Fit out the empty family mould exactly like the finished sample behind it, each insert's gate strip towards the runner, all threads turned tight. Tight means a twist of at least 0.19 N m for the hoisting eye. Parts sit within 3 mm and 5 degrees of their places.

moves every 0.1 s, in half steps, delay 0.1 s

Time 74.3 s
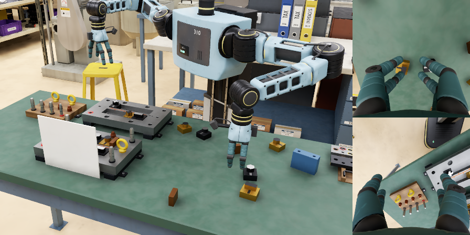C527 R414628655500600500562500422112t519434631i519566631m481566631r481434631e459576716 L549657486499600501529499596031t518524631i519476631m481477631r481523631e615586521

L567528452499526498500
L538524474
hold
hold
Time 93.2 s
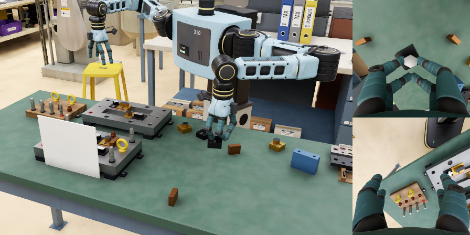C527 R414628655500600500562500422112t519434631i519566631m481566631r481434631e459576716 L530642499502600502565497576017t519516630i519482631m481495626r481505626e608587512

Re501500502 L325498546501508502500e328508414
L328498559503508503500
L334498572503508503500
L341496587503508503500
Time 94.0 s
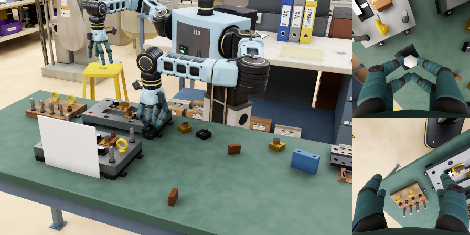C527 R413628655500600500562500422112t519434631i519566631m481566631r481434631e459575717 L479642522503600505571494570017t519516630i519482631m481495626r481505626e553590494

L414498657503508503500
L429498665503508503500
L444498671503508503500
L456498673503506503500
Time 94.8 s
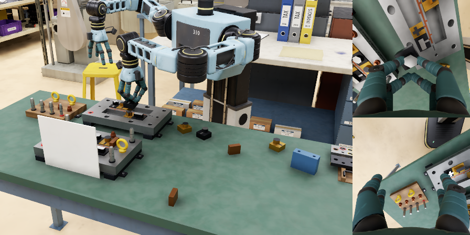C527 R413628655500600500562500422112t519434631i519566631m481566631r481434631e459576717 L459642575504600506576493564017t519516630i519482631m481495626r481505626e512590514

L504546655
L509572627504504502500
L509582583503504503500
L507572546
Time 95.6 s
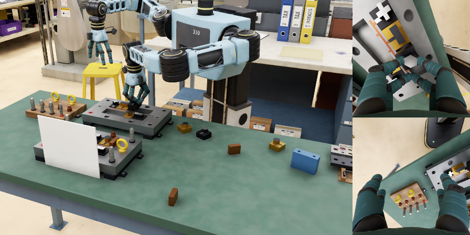C527 R413628655500600500562500422112t519434631i519566631m481566631r481434631e459576716 L459658603504600507579493561017t519516630i519482631m481495626r481505626e498597535

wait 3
L504496499
hold
Lt500478490i500537477
L504496499
hold
hold
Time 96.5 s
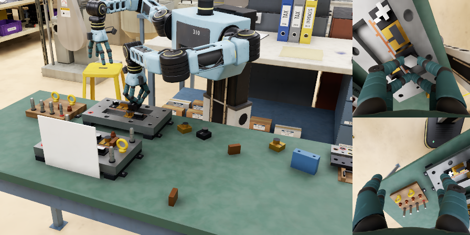C527 R413628655500600500562500422112t519434631i519566631m481566631r481434631e459576716 L459658603503600508579493561017t519516630i519482631m481495626r481505626e499597535

hold
L502500499
L500504500498500501500
L499508498494500502500
L500510500
L500508500
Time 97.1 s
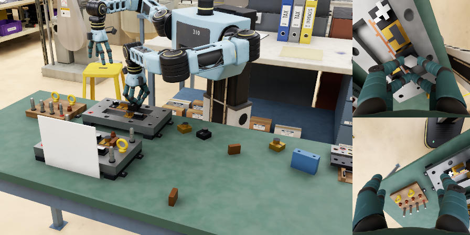C527 R413628655500600500562500422112t519434631i519566631m481566631r481434631e459576716 L459659603503600506579494562017t519516630i519482631m481495626r481505626e498597535

L503506500
L503504497
L503502497498500501500
L502504499495500504500
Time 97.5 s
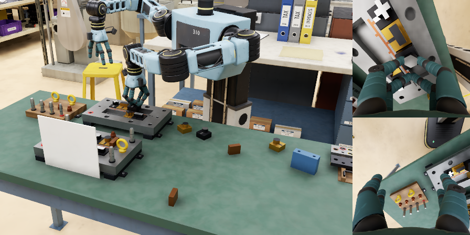C527 R413628655500600500562500422112t519434631i519566631m481566631r481434631e459576716 L459660603503600505579495562017t519516630i519482631m481495626r481505626e498597536

L504506502491500505500
L504508505488500507500
L505508503488500505500
L505508503491500505500
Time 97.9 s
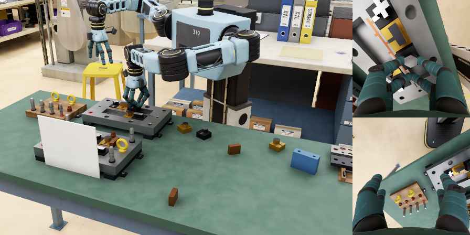C527 R413628655500600500562500422112t519434631i519566631m481566631r481434631e459576717 L459662603501600501579499562017t519516630i519482631m481495626r481505626e497597537

L504508502
L504510502
L501508502
L501506502
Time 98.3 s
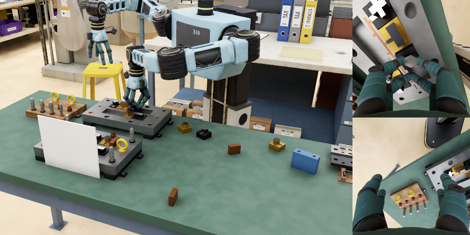C527 R413628655500600500562500422112t519434631i519566631m481566631r481434631e459576716 L459664603499600497579503562017t519516630i519482631m481495626r481505626e497597539

L498502501
L497500503
hold
hold
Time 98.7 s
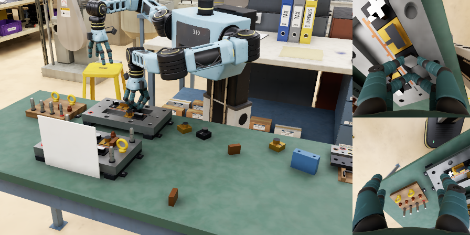C527 R413628655500600500562500422112t519434631i519566631m481566631r481434631e459576716 L458665604499600497579503562017t519516630i519482631m481495626r481505626e497598540

hold
Lt500483493i500530484m500516491r500484491
Lt500494498i500511496m500506497r500494497
L500496500t500501500i500499500m500499500r500501500
L500492500t500503500i500497500m500497500r500503500
L501480502t500505500i500495500m500495500r500505500
L503470500t500510500i500490500m500486503r500514503
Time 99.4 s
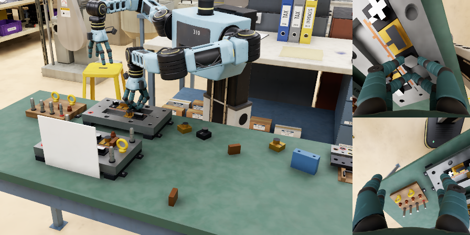C527 R413628655500600500562500422112t519434631i519566631m481566631r481434631e459576716 L458664604499600497579503562022t519519631i519480631m481493626r481507626e496597540

L504462499503500497500t500510500i500493500m500484504r500516504
L503462497506500498500t500505500m500485504r500514504
L502472499m500490502r500509502
L502484499m500494501r500506501
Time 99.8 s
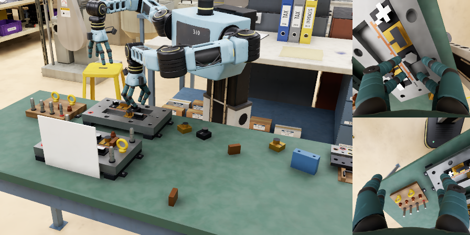C527 R413628655500600500562500422112t519434631i519566631m481566631r481434631e459576716 L458659604500600498579501562039t519528631i519473631m481479630r481521630e497595539

Lt500499501
hold
hold
hold
B499498501
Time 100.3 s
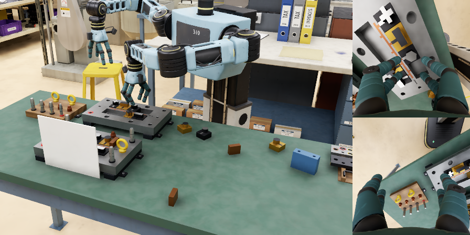C527 R413628655500600500562500422112t519434631i519566631m481566631r481434631e459576716 L458658604500600500579500562038t519527631i519472631m481473631r481527631e497595538

B497491505
B493482511
B490472516
B487463521
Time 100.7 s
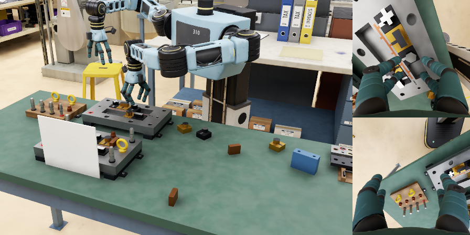C527 R412628656500600500563500423112t519434631i519566631m481566631r481434631e457576719 L457657605500600500578500563038t519527631i519472631m481473631r481527631e497595542

B484455525
B482450528
B481446531
B480443532
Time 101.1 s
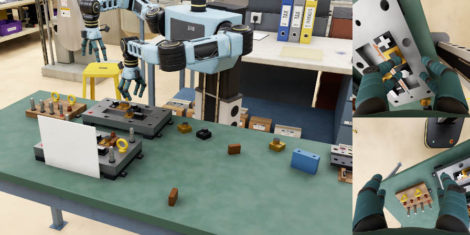C527 R403628666500600500569500427112t519434631i519566631m481566631r481434631e444576731 L452657618500600500573500568038t519527631i519472631m481473631r481527631e496595557

B480443533
B481445532
B482448530
B483453526
